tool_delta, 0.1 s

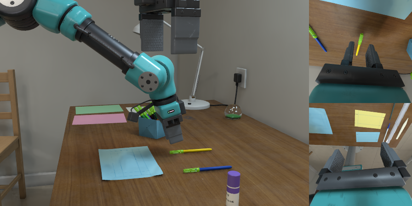R 19 11 493, 0 100 0, 43 0 -90, 94. L 54 273 848, 25 97 5, -21 0 98, 32. Camera 327, 0 21 98, 100 0 0

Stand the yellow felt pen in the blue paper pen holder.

R500500500 L497500511
